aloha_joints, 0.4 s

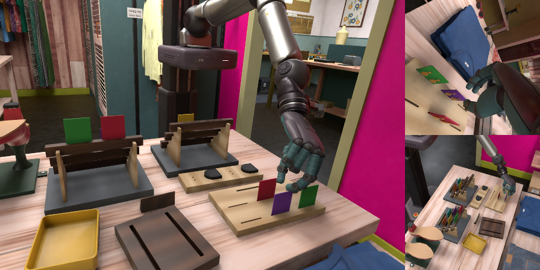R joints -4 77 -28 57 -7 11 12, 769 -186 91, -2 -42 -91, 99 -14 4, 19, tips 15 30 124, 24 64 125, 6 64 125, -10 40 66, -21 39 60. Torso joints 811. Base. Camera 1051 -581 355, -78 51 -36, 52 85 6
[-0.069, 1.337, -0.492, 0.986, -0.118, 0.199, 0.217, 0.20, 0.015, 0.030, 0.124, 0.024, 0.064, 0.125, 0.006, 0.064, 0.125, -0.010, 0.040, 0.066, -0.021, 0.039, 0.060, 0.811, 0.000, 0.000, 0.000]

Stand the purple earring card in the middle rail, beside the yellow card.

[-0.067, 1.361, -0.497, 0.971, -0.115, 0.192, 0.225, 0.10, 0.015, 0.036, 0.124, 0.024, 0.059, 0.125, 0.006, 0.060, 0.125, -0.010, 0.040, 0.066, -0.021, 0.039, 0.060, 0.811, 0.000, 0.000, 0.000]
